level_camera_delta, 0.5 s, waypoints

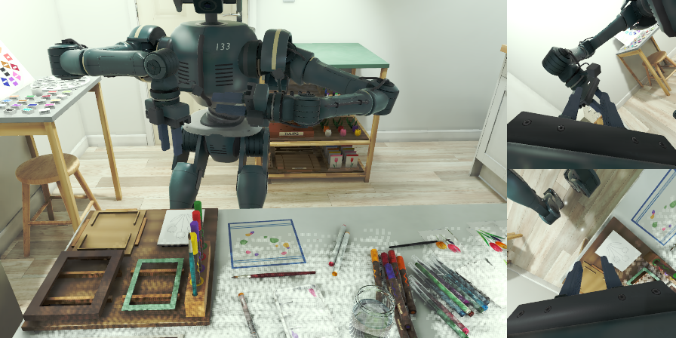R -206 411 871, 0 100 0, 79 0 -61, 34. L -82 299 884, -98 0 21, 12 83 55, 34. Base. Camera 601, 0 48 88, 100 0 0

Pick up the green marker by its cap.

R500501498500500500500 L500501498500500500500 B606509575
